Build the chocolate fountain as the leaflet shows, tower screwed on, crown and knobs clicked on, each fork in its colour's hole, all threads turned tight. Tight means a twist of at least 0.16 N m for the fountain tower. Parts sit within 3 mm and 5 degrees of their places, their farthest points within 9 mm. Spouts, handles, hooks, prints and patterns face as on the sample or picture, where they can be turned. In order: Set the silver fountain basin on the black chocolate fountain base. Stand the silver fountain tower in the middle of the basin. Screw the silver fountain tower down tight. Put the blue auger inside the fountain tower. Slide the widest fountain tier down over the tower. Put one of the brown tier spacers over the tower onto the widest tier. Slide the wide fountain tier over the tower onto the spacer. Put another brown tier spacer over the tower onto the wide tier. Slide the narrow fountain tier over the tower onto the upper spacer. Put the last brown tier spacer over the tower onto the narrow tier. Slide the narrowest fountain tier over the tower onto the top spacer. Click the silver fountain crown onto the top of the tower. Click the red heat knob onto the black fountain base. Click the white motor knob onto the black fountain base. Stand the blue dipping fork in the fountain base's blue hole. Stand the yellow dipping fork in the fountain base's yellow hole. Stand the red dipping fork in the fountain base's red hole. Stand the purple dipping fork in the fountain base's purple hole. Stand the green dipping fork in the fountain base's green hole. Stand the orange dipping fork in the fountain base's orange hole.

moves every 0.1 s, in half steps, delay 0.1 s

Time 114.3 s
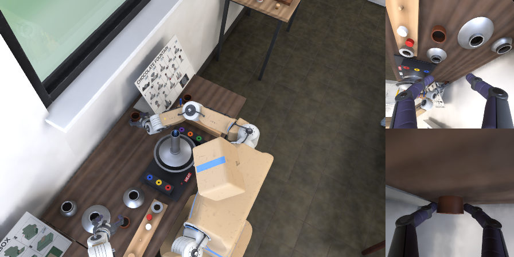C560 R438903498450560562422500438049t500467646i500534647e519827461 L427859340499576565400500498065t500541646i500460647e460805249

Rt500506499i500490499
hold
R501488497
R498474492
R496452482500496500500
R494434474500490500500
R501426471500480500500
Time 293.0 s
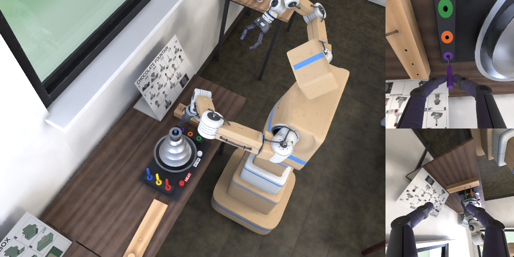C560 R589815566445577466552500415065t500459646i500540647e675784589 L504872473469594514452498412009t500513646i500487646e533782415

hold
hold
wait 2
L503494496503500501500
L504486494505500502500
L505484493
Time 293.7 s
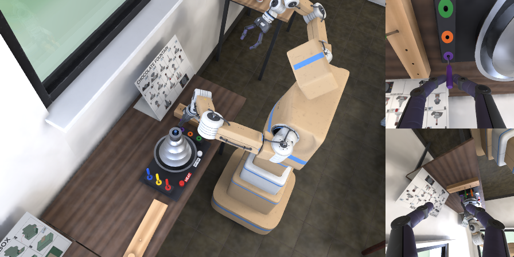C560 R589815566445577466552500415065t500459646i500540647e675784589 L504872473469594515452498412009t500512646i500487647e533782415

hold
hold
hold
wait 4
L499498498
L499500498
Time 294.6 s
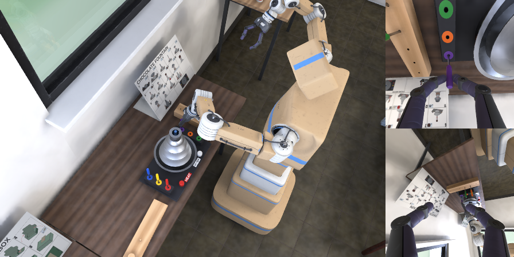C560 R589815566445577466552500415065t500459646i500540647e675784589 L504870473469594517452499412009t500512646i500487647e533781413

L499504498499500503500
L502504499
L502504499
L501504497
L501504497
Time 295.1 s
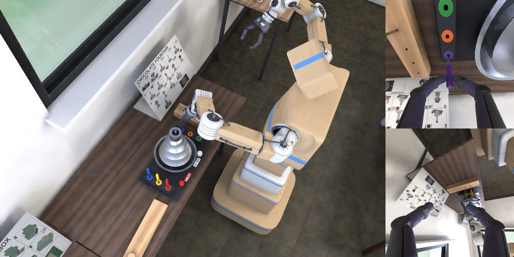C560 R589815566445577466552500415065t500459646i500540647e675784589 L504872473468593516452498412009t500512646i500487647e533782414

L503502496
L503500496
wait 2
Lt500501500i500498500
hold
Lt500502500i500498500
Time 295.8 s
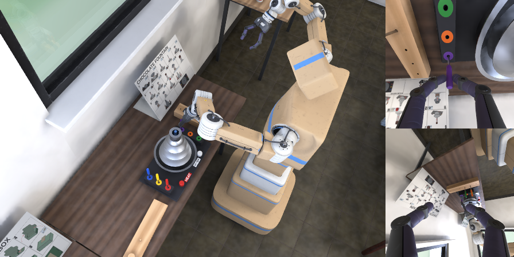C560 R589815566445577466552500415065t500459646i500540647e675784589 L504872473468593516452498412011t500513646i500486647e533783414

Li500498500
Lt500502500i500498500
hold
Lt500502500
Li500499500
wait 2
L501498497t500504500i500497500
hold
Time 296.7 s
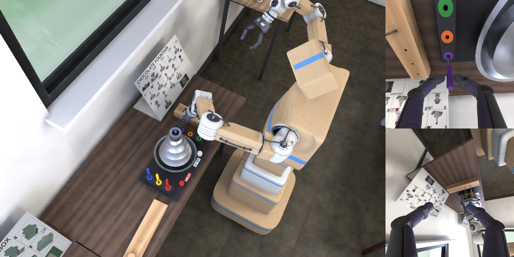C560 R589815566445577466552500415065t500459646i500540647e675784589 L504873473468593516452498412018t500517646i500483647e533783414

hold
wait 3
Lt500494500i500506500
L501496497
Lt500494500i500506500
Lt500494500i500506500
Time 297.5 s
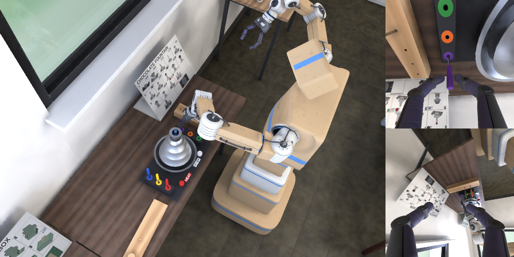C560 R589815566445577466552500415065t500459646i500540647e675784589 L504873473468593516452498412019t500517646i500482647e533783414

Lt500494500i500506500
Lt500498499i500503499
Lt500497498i500506497
hold
Lt500494498i500508497
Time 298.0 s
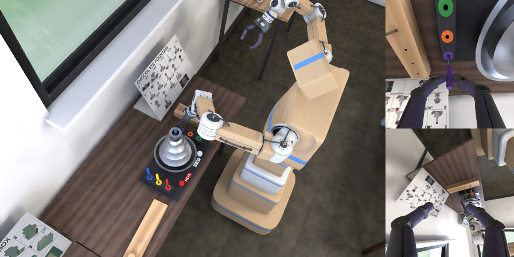C560 R589815566445577466552500415065t500459646i500540647e675784589 L504873473468593516452498412009t500513646i500487647e533783414

Li500507498
hold
hold
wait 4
L501494497
L505488496501500502500
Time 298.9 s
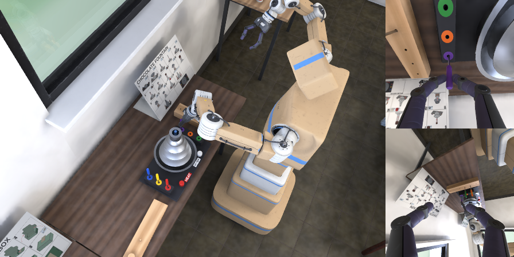C560 R589815566445577466552500415065t500459646i500540647e675784589 L504873473468593516452498412009t500512646i500487647e533783414

L505486496502500504500
L504490494
hold
hold
hold
hold
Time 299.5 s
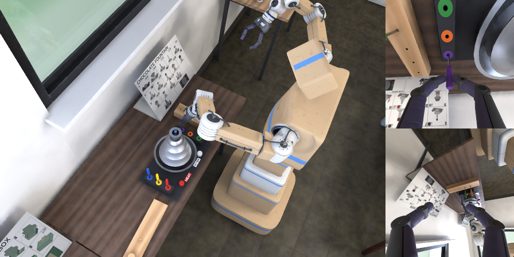C560 R589815566445577466552500415065t500459646i500540647e675784589 L504871473466593517452498412009t500512646i500487647e533782413

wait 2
L501498497
L501500497
L502502499503500501500
L502504499
L503504496
L501504497
L501502497
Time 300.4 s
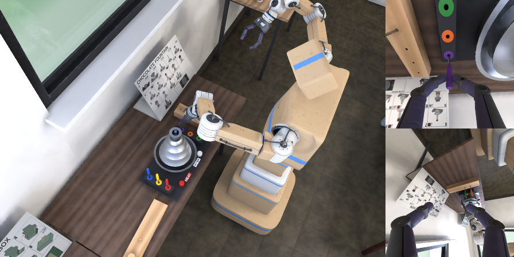C560 R589815566445577466552500415065t500459646i500540647e675784589 L504872473466592518452499412009t500512646i500487647e533783413

L501502497
hold
hold
hold
L501492497
L501488497
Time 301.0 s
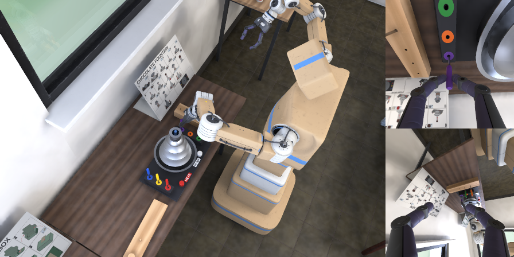C560 R589815566445577466552500415065t500459646i500540647e675784589 L504873473466592518452499412008t500512646i500487647e533783413

L499490498502500499500
L499494498504500498500
L501498497
L501500497
L501504497
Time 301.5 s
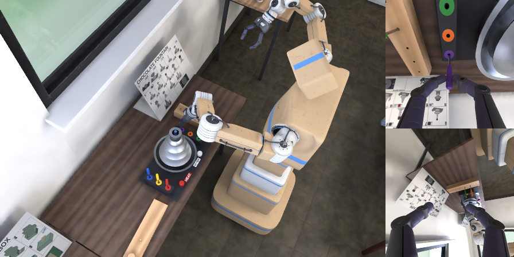C560 R589815566445577466552500415065t500459646i500540647e675784589 L504872473467592519452501412008t500512646i500487647e532782412

L501506497
Lt500496499i500508497
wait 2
Lt500501500i500498500
hold
Lt500502500i500498500
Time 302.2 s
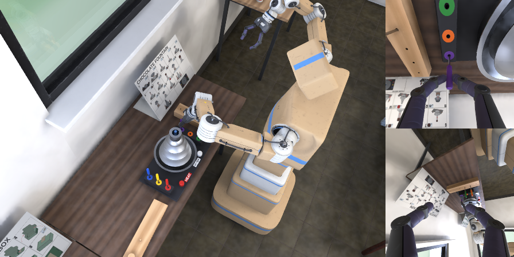C560 R589815566445577466552500415065t500459646i500540647e675784589 L504873473467592519452501412010t500513647i500486647e532783412

Li500498500
Lt500502500i500498500
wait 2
Lt500501499
Lt500501499i500499499
hold
Lt500501500
hold
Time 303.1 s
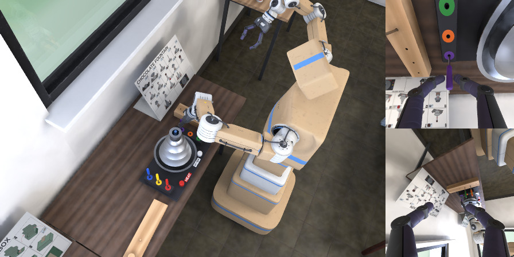C560 R589815566445577466552500415065t500459646i500540647e675784589 L504873473467592519452501412017t500516646i500482646e532783412

Lt500504500i500498500
hold
Li500498500
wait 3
L505486496t500508500i500492500
L508470494
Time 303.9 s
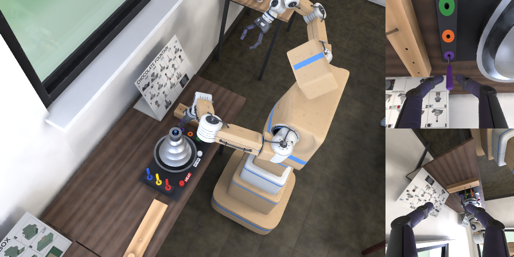C560 R589815566445577466552500415065t500459646i500540647e675784589 L504873473467592519452501412023t500520646i500480646e532783412

L517446494500504500500
L531434496500508500500
L557448504499512498500e507460501
L584472513496516497500
L596492520496516497500
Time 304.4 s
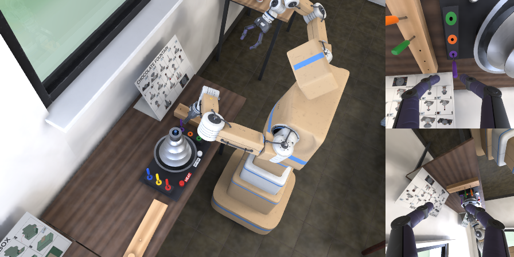C560 R589814566445577466552500415065t500459646i500540647e675784589 L513861474468592521446500416039t500528646i500472646e533775409

L598502524498516496500
L600506523498516496500
L596506520498516496500
L589506519498514496500
L576504515499512498500
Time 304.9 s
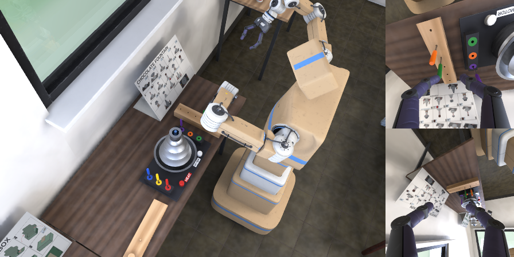C560 R589815566445577466552500415065t500459646i500540647e675784589 L538862480473594523434500425039t500528646i500472646e536774419

L554502510499508498500e516496532
L531500505499506498500
hold
L505498497
L501498497
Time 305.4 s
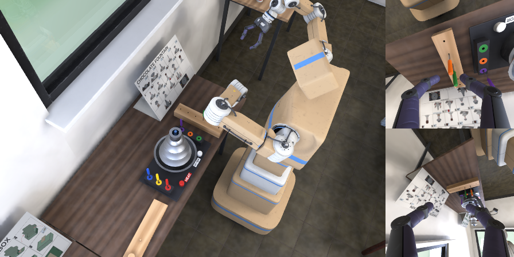C560 R589815566445577466552500415065t500459646i500540647e675784589 L548863482475594524430500428039t500528646i500472646e539773426

hold
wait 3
L499504498t500495500i500505500
L496512500
L494522501i500505500
L492528502t500496500i500505500
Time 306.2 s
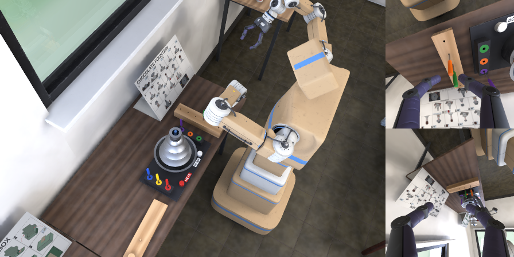C560 R589815566445577466552500415065t500459646i500540647e675784589 L548864483476594524430500428032t500524646i500475646e539775426

L490530503t500496500i500505500
L492526502t500496500i500505500
L494520501t500496500i500505500
L497512499t500496500i500505500
L499504498t500496500i500505500
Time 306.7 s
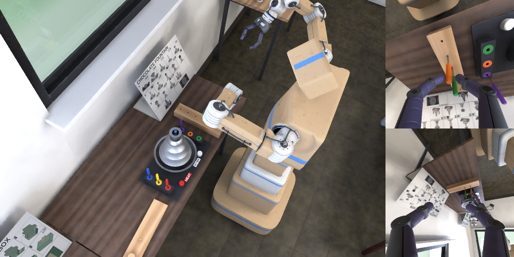C560 R589815566445577466552500415065t500459646i500540647e675784589 L545872484476594524430500428020t500519646i500482646e539780427

Lt500496500i500505500
Lt500496500i500501500
Lt500496500i500499500
Lt500496500
Lt500499500i500504499
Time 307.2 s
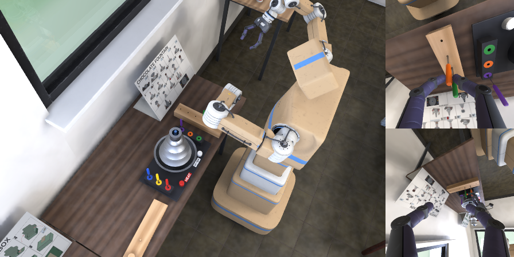C560 R589815566445577466552500415065t500459646i500540647e675784589 L545872484476594524430500428011t500512646i500485647e538781427

Lt500498499i500510497
L501496497
L501488497t500496498
L500478496
L503466496
L501454497
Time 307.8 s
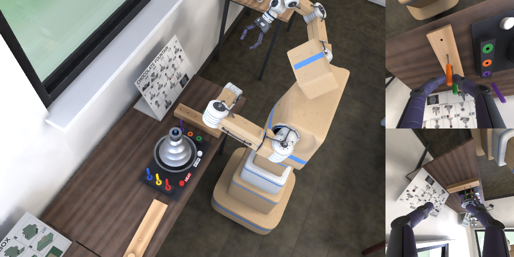C560 R589815566445577466552500415065t500459646i500540647e675784589 L545871484476594524430500428009t500512646i500487647e538780426

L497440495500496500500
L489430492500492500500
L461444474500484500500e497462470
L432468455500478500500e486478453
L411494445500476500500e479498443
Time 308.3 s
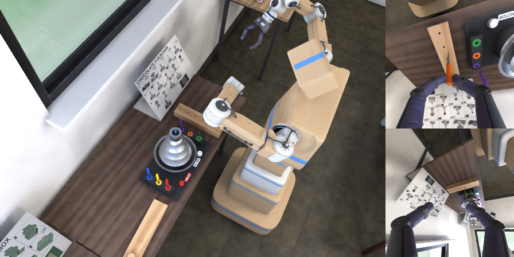C560 R589815566445577466552500415065t500459646i500540647e675784589 L540856481474594522436500423009t500512646i500487647e538770422

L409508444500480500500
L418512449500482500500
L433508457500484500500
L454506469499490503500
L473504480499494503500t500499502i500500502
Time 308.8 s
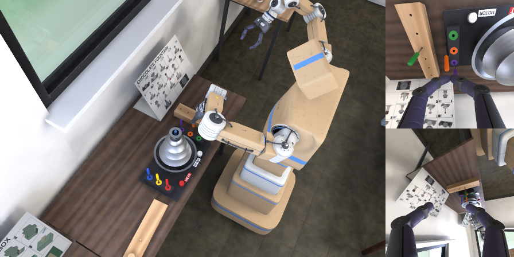C560 R589814566445577467552500415065t500459646i500540647e675784589 L520858469471594518449501414000t500509644i500493644e533772408

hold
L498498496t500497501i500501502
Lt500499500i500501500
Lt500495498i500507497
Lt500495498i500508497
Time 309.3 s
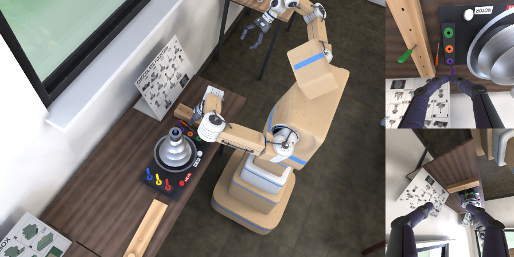C560 R589815566445577466552500415065t500459646i500540647e675784589 L516859467470594516451500413000t500507646i500493647e533773407

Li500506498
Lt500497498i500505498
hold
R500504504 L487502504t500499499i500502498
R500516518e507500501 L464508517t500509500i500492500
